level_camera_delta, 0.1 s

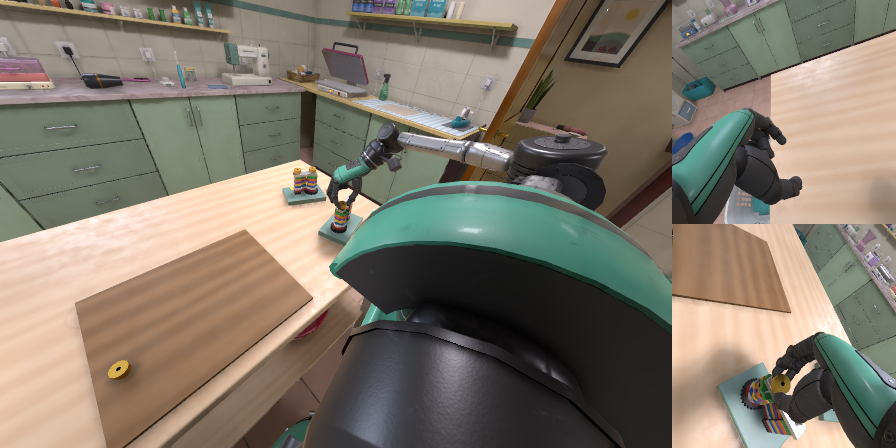R 65 373 554, 0 100 -1, -99 0 -11, 16, tips 9 29 123, 25 58 125, 4 62 125, -10 42 56, -22 42 51. L -575 294 -112, 12 97 23, 87 0 -49, 31, tips 15 -15 124, 15 -79 125, 6 -44 74, -10 -40 66, -21 -39 60. Base. Head -61 36. Camera 1295, 8 63 77, 99 -12 0

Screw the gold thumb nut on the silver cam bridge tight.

R500499502501508500485t512527490i496486494m501483492r500501499l500500500 L500500501500500500501m500500500r500500500l500500500 B500500500 E501500
